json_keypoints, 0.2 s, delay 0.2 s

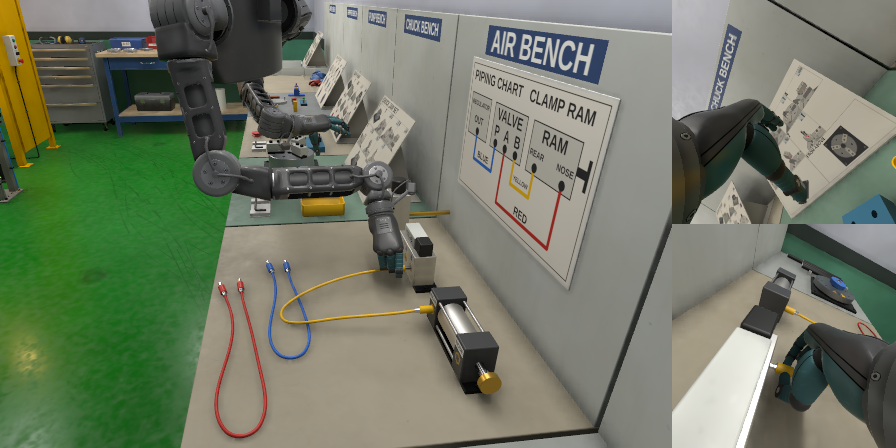R 518 -213 880, 18 7 -98, 36 -93 0, 1, tips 17 35 105, 19 57 108, 6 45 63, -10 43 56. L 170 260 1023, 25 65 -71, -75 -34 -57, 96, tips 15 12 123, 21 -106 124, 4 -106 125, -13 -107 122. Base. Camera 709 -1111 1445, -32 84 -44, 93 36 1
{"right": {"points": [496.4, -221.7, 997.6, 513.9, -203.5, 879.7, 521.4, -223.2, 879.7], "thumb": [16.7, 35.0, 105.2], "index": [18.6, 57.4, 107.6], "middle": [6.4, 44.7, 62.9], "ring": [-9.9, 43.5, 55.9]}, "left": {"points": [140.3, 181.0, 1108.3, 126.7, 240.1, 989.6, 213.7, 279.0, 1055.7], "thumb": [15.0, 12.0, 123.1], "index": [21.1, -105.6, 124.2], "middle": [3.9, -106.2, 125.3], "ring": [-12.6, -106.9, 121.5]}, "base": [0.0, 0.0, 0.000]}

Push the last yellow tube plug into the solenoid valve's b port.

{"right": {"points": [493.6, -223.5, 998.0, 511.0, -205.8, 880.2, 518.3, -224.8, 880.2], "thumb": [21.6, 56.0, 93.2], "index": [23.6, 35.4, 90.7], "middle": [6.4, 44.8, 62.8], "ring": [-9.9, 43.6, 55.9]}, "left": {"points": [140.7, 181.2, 1108.4, 127.1, 240.3, 989.7, 214.1, 279.2, 1055.8]}}
